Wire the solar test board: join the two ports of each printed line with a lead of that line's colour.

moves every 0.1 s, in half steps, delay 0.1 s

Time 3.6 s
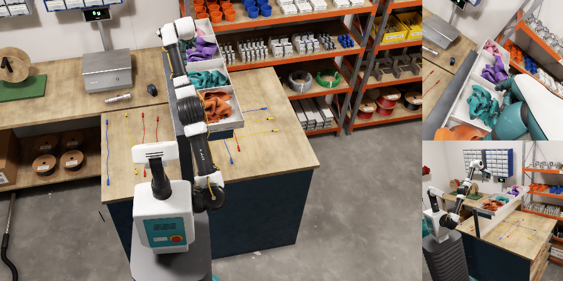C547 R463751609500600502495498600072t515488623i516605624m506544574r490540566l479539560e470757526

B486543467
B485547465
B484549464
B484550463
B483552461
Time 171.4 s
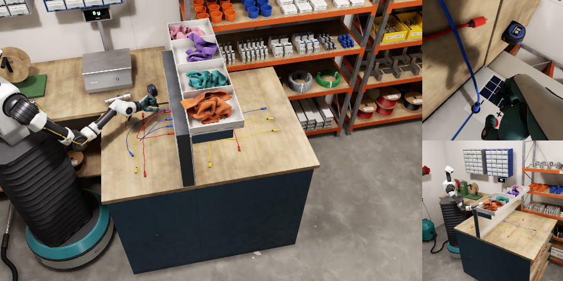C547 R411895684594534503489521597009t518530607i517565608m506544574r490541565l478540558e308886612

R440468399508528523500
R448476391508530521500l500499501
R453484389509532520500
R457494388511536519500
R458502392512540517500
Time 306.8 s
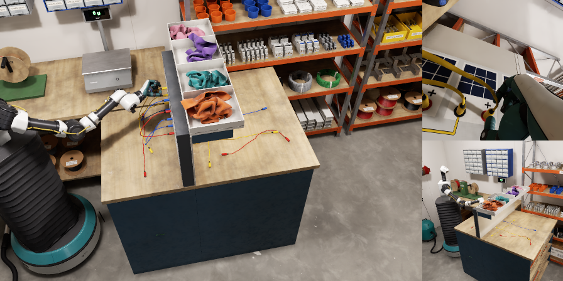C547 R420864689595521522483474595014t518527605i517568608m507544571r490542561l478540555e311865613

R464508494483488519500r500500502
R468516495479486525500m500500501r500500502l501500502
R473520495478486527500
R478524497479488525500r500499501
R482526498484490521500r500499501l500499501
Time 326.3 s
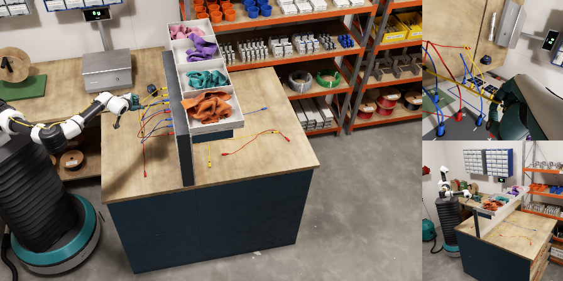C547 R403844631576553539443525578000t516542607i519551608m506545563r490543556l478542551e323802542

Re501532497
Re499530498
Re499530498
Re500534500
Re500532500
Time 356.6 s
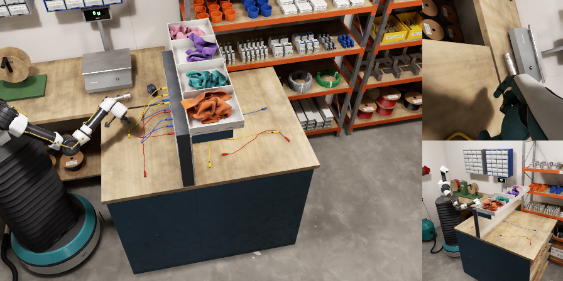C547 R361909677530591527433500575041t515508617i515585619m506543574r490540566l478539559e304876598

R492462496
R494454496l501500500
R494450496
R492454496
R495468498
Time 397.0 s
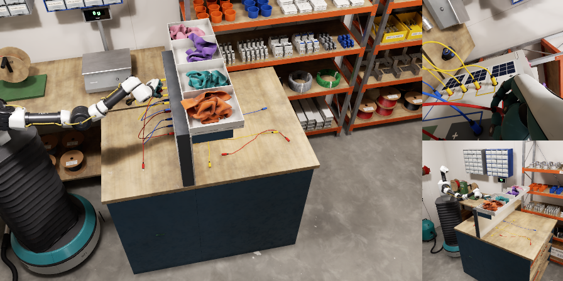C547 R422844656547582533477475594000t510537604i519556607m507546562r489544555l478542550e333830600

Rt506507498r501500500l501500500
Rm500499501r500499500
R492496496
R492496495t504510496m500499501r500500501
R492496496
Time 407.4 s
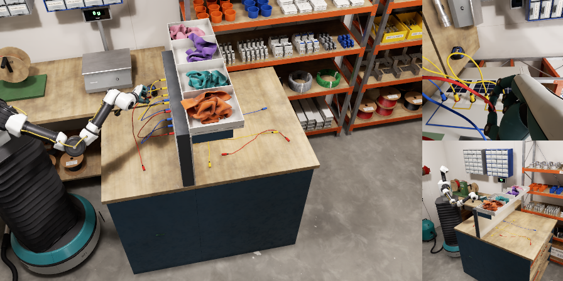C547 R409851656566567534471481594000t517536605i523557608m506545563r490543556l478542551e326852577

R557470498507516502500t504517490i500482487
R529488502504508501500t505521487i504480486
Rt503524483i505479484
R496496499t502524484i505480485
Rt501520487i504483488m500501499r500501499l500500499
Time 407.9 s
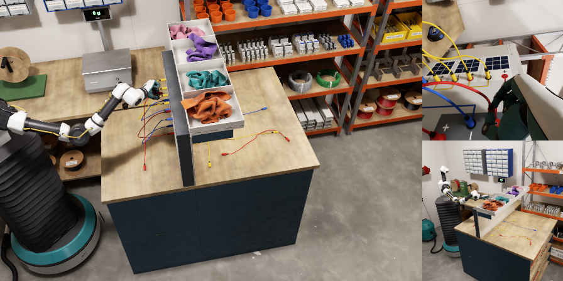C547 R423843655567567530484474595002t520534607i518557608m506545563r490543556l478542551e329846587

Rt500516491i503487492m500501498r500501498
R498496501t500513492i502489493m500501499
R503496501500498500500r500500499
R506494500500496500500m500500501r500500501
R509494501498496501500
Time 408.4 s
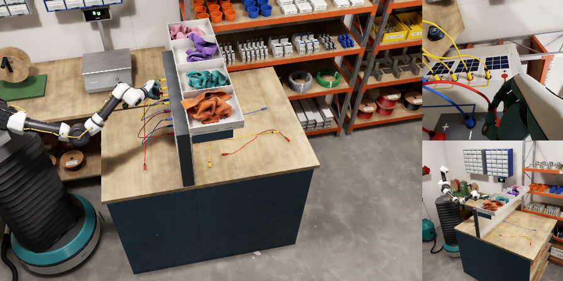C547 R423843655568567531483474595002t520534607i518557608m506546561r490544555l478542550e329845588

R511494500498496501500
R511496502
R511496502
R507496502
hold
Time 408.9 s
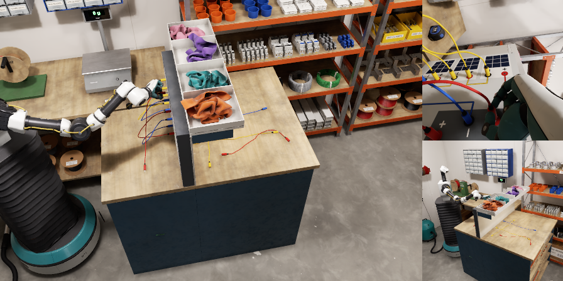C547 R427843656566568532481474595002t520534607i518557608m506546562r490544556l478542550e331841593

Rt499514492i502488493r500499500l501500501
Rt500517490i503486491
Rt499513493i501489494
Rt500515491i500487491
Rt501518489i502484489
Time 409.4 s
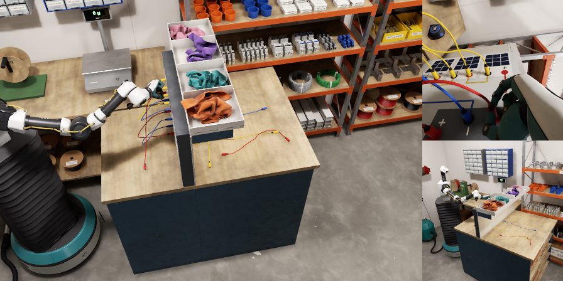C547 R428843655566568532481474595002t518534606i520557608m506546562r490543556l478542551e331840593

Rt501520488i503482488
R497494499t502522485i505480485
Rt502524484i505479484
Rt502526482i505477482
hold
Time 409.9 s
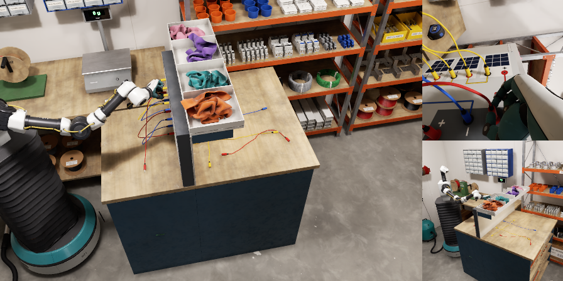C547 R428843656566568532481474595002t518534606i518558608m506546562r490543556l478542551e331840593

Rt503526481
R500496500
R500496500502502499500
R502496499
R504496499
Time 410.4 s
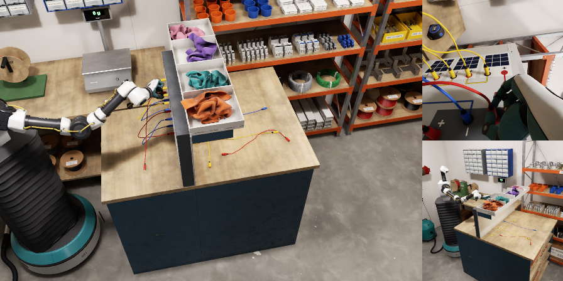C547 R428843656566568532481474595002t520535607i519558608m506546562r490543556l478542551e331840594

R504496501
hold
hold
R499496498
hold
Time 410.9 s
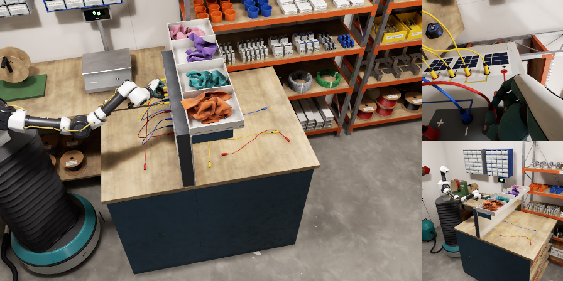C547 R429843656567567532481474595002t520535607i519558608m506546562r490543556l478542551e331839594

R500496500
R502496499498498501500
R504496501t500525481
R504496501
R504496501
hold
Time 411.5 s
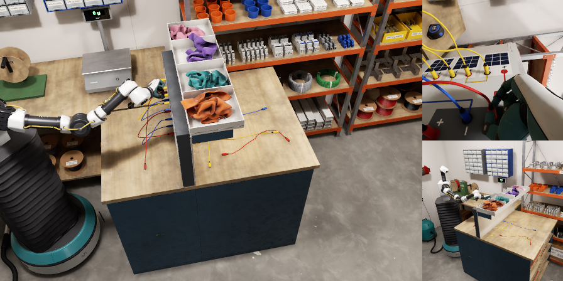C547 R429843656566568532480474595002t520535607i519558608m506546562r490543556l478542551e332838596

hold
hold
R500496500t500517490i503484490
R498498501501502497500t500503499i501497499
R494500500504506482500t500498500i500501500
R489500498508512463500t500496500i499504500
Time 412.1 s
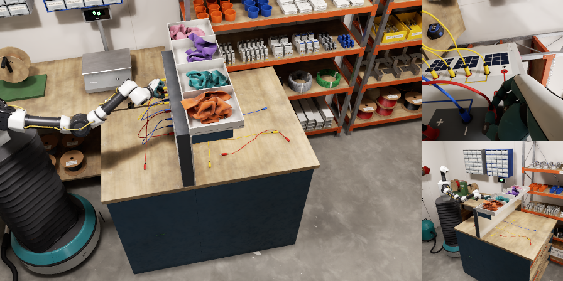C547 R429843656566568532481474595002t520535607i519558608m506546562r490543556l478542551e331838595

R482502498508516452500t500493500i499508500m500499502r500499501l500499501
R478500499509516450500t499494500i499507499m500498506r500500503l500500503
R477500502509516450500t498498500i499504500m500498507r500499504l500499504
R479500501510514452500i499500500m500499507r500498507l501498506
R484500504507510466500t499502500i500499500m500500506
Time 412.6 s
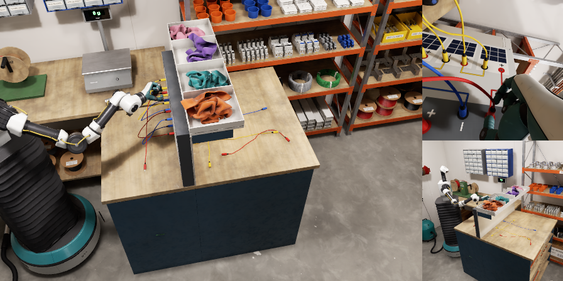C547 R427843655590535525483474595012t519528607i518565608m506544567r490542559l478542553e324856582

R492498501r500499504l500499502
Rr500500502l500500502
Rm500500502r500500502
hold
hold
Rl501499501
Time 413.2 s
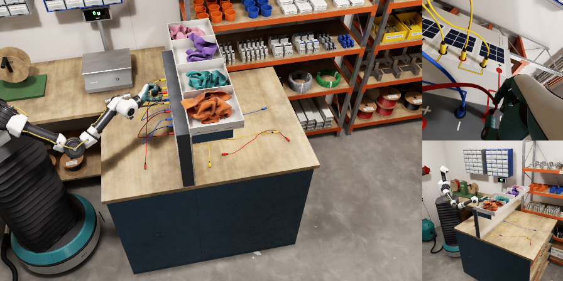C547 R426843655595520522484474595009t518530607i518565608m506543574r490540566l478540559e320861580

R494496500
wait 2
R496494499
hold
Rt500505500i501495500
R497496499
Ri500495500
Ri500495500
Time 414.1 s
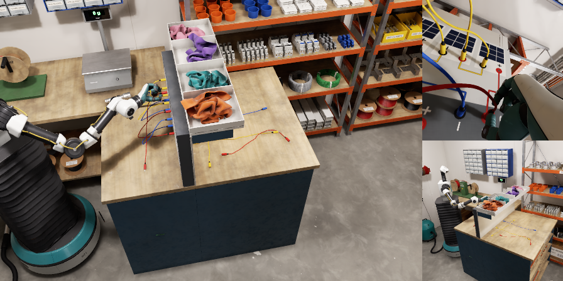C547 R426843655595520522484474595004t518533607i518561608m506543574r490540566l479539560e320861580

R496496499i500495500
Rt500501500i501495500
Rt500502500i501495500
Rt500503500i501495500
Rt500500499i500498499
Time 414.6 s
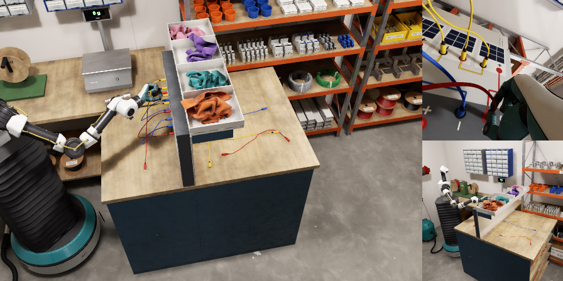C547 R426843655595520522484474595000t518535607i519556608m506543574r490540566l479539560e320861580

R497494499t500506496i501493496m500500498r500500498l500501498
R502492499t501512493i502488492m500500497r500500497l500500497
R508494499t501514492i502487491m500500497l501500497
R515496499i502487492m500500497r500500497l501500497
R522500501m500500497r500500497
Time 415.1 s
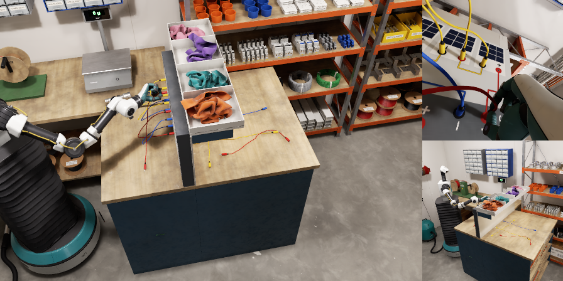C547 R426842655595520522484474595000t518535606i520554608m506543572r490540563l479539557e320861581

R526504501m500500497l500500498
R527504503500500500500m500500497r500500497l500500498
R528506501
R534508500m500500497r500501497l500501498
R539508501
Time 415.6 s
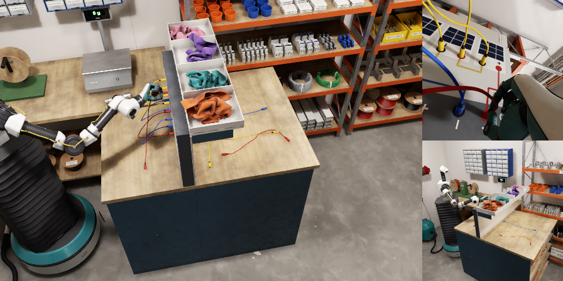C547 R428842655595520523483473595000t518536605i520555607m506543567r490540559l479539554e322859583

Rt501513496m500500497r500501498l500501498
hold
hold
R517502500t501512497i501487496m500501500r499501500
R500498500t501506500i500494499m500500504r500500503l500500502
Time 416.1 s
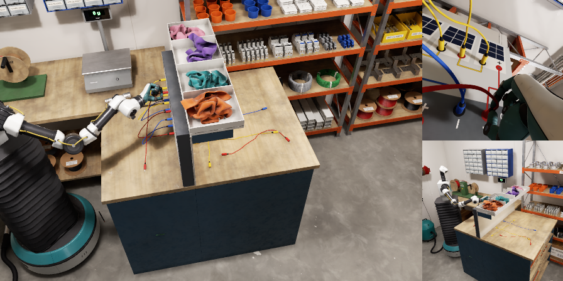C547 R428842655595520523483473595000t518536603i520556606m506543564r490541557l478541552e322858584

R497498499t500498501i499504500m500499507r500499504l500499503
R499496498t500495503i498508501m500498508r500499508l500498507
R495490498498500507500t500493503i498509501m500500506
R486482497495502517500i498509502m500501504
R476480487493506532500t500498500i499505501r500500502l501500502
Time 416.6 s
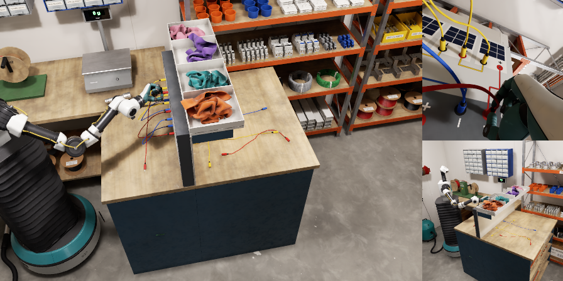C547 R428842655595522522484474595004t517532607i518561607m506542572r490540564l478539558e322860581

R468490476490512544500i500500501
R466506459489520551500i500498500
R469526450489524553500
R472542440491530550500
R476554434491534546500
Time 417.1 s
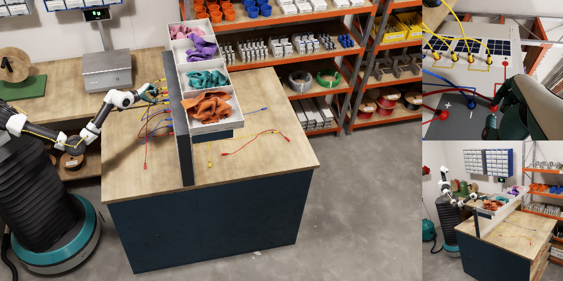C547 R421844647581558507506479598009t517530607i517565608m506543574r490540566l479539560e324856579

R478562427492538543500i500498500
R478564421491542539500i500499500
R474566418491548535500
R474566416492550531500
R471566415492552524500
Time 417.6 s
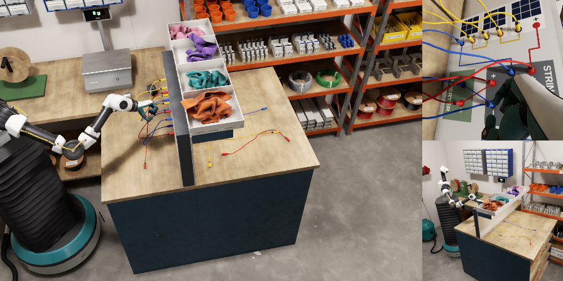C547 R414863626551583478545496589008t517530607i518563608m506543574r490540566l479539560e323856571

R469564414492554520500
R465566415493556515500
R464564417491558512500
R461562423492558507500
R458560426492560503500
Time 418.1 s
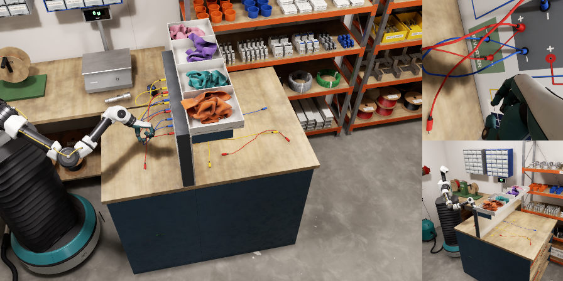C547 R406881602519587455581511557008t517530607i518563608m506543574r490540566l479539560e318857561

R456554431492558496500
R456550437491556493500
R457544445490558489500
R460536455491558486500
R467526467491554482500
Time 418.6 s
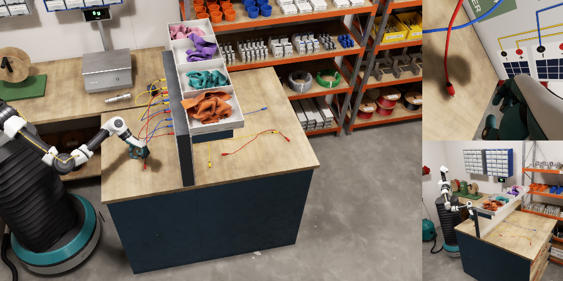C547 R394896584495584445599510507008t517530607i518563608m506543574r490540566l479539560e312864556

R474518475490550478500
R483508487489540483500
R490500495493528486500
R496496499495514493500
hold
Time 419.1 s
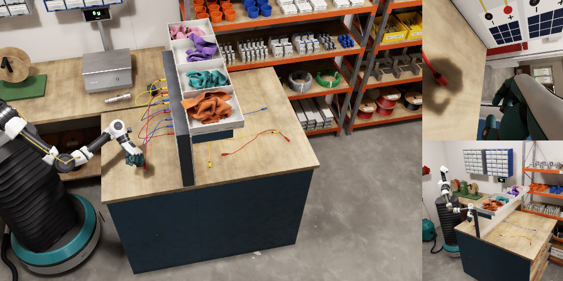C547 R388900578486581444594493467008t517530607i518563608m506543574r490540566l479539560e308872565

hold
R498498501500500500500
hold
hold
B507499506
B517497515
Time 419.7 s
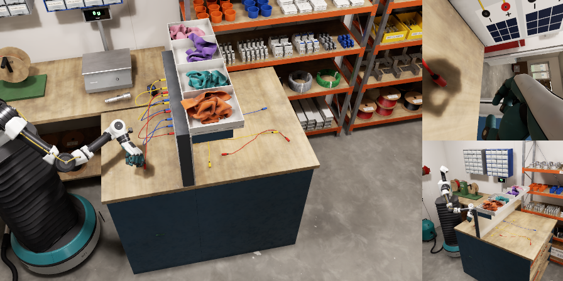C547 R388900578485581443593492465008t517530607i518563608m506543574r490540566l479539560e308872567

B524496521
B522496519
B513498512
hold
hold
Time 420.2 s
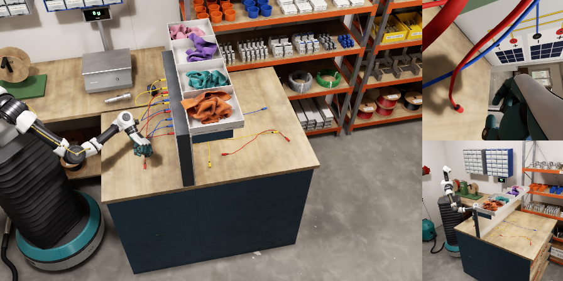C547 R398901596488581442595493471008t517530607i518563608m506543574r490540566l479539560e317872578

R488488490501500497500
hold
hold
hold
hold
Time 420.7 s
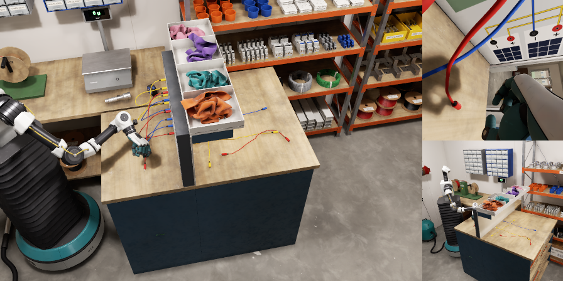C547 R396900593489581442595492471008t517530607i518563608m506543574r490540566l479539560e316872578

hold
hold
R503518501500502500500
R510542503
R512554504
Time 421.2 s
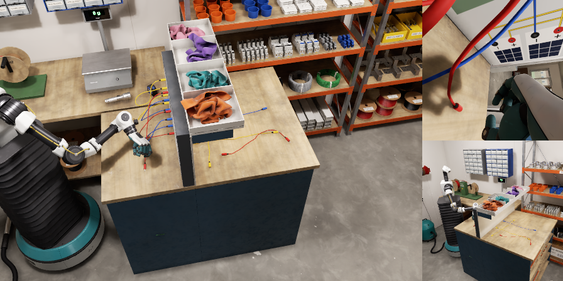C547 R396902594489581442595492470008t517530607i518563608m506543574r490540566l479539560e316873579

R510550505498500501500
R505528502
R499508503500500500500
R498496501
hold
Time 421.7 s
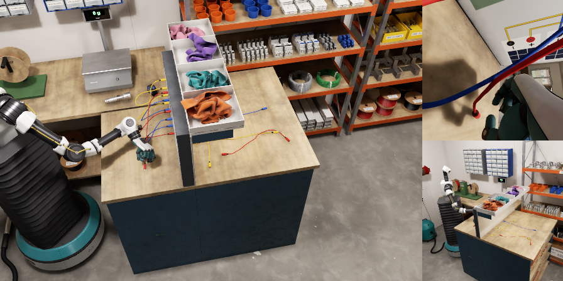C547 R399912595487580442595493469008t517530607i518563608m506543574r490540566l479539560e315875585

R497498499
R495502498504494499500
R493508498508486499500
R490510497510480498500
R490510497514476497500
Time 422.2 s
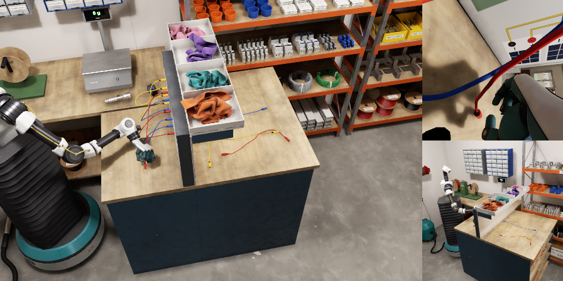C547 R399913595490582444596493474008t517530607i518563608m506543574r490540566l479539560e313875581

R492508496516472496500
R493508498514472497500
R494514500512476498500
R494518500510482498500
R496516501506490500500
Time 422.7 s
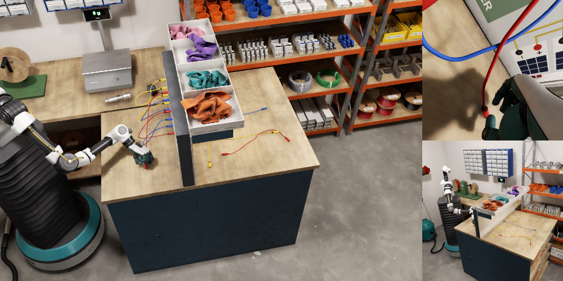C547 R397917594504588453600493496008t517530607i518563608m506543574r490540566l479539560e311871564

R498514501
hold
hold
hold
hold
hold
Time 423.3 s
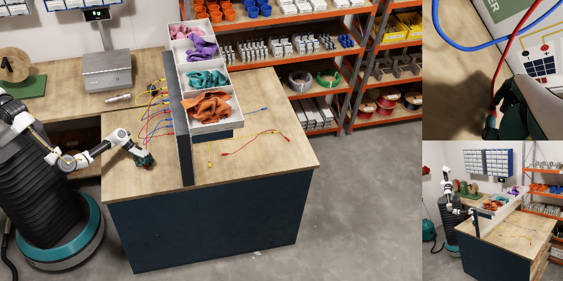C547 R397921594506589456600493500008t517530607i518563608m506543574r490540566l479539560e310871561

R501498502
hold
R501498502
hold
R499496503
Rt501505500i501495500
hold
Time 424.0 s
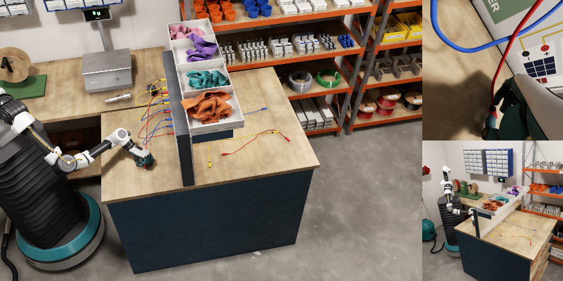C547 R398921595506589456600493500008t517530607i518563608m506543574r490540566l479539560e310871562

Rt500504500i500495500
Rt500502500i501495500
Rt500502497i501495497m500500499r500500499l500501499
Rt501507495i502491494m500500497r500500497l500500498
R498496501t501512492i502488491l501500497
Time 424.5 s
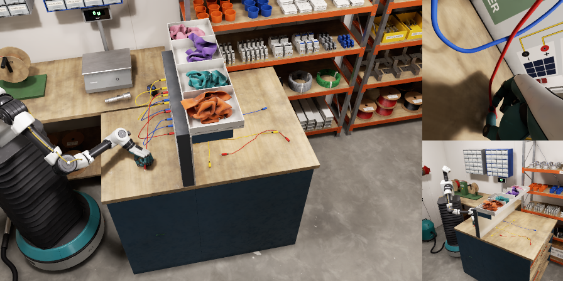C547 R398921595506589456600493500002t517534607i519558609m506543574r490540566l479539559e310871562

R498484501i502489493m500500497r500500497l501500497
R499466503t501514493i502487493m500500497r500500497
R502432510501494504500m500500497r500500497l500500497
R503400520503486508500m500500497r500500497
R503382537503476514500
